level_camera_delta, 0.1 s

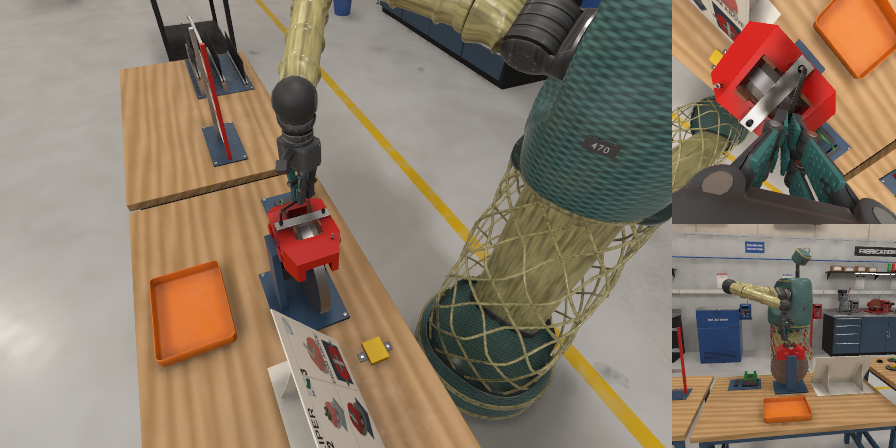R -72 577 648, 1 100 0, -77 1 64, 4. Base. Camera 944, 1 72 69, 100 -1 0

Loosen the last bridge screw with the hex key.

R475499513501456501496 B500500500
